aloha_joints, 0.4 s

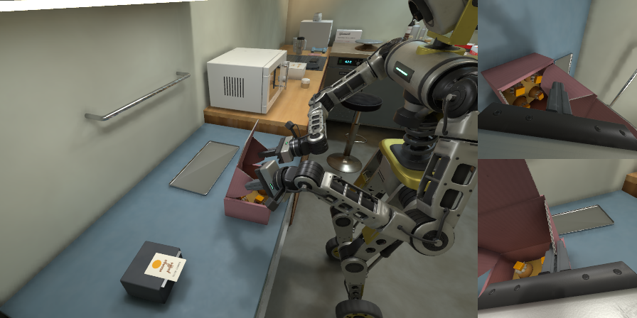R joints 47 7 -89 91 -19 -93 -85, 498 14 152, 90 -15 -40, -17 -99 -1, 2. L joints 6 25 -4 110 41 -59 -106, 518 218 169, 73 -37 -58, 51 -26 82, 0. Torso joints 462. Base. Camera 456 746 651, 14 -80 -58, -99 -16 -2
[0.102, 0.430, -0.069, 1.918, 0.709, -1.028, -1.845, 0.00, 0.826, 0.123, -1.548, 1.593, -0.328, -1.621, -1.481, 0.02, 0.462, 0.000, 0.000, 0.000]

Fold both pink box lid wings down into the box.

[0.040, 0.481, -0.055, 1.883, 0.873, -0.969, -2.004, 0.00, 0.761, 0.071, -1.706, 1.429, -0.616, -1.645, -1.297, 0.00, 0.461, 0.000, 0.000, 0.000]
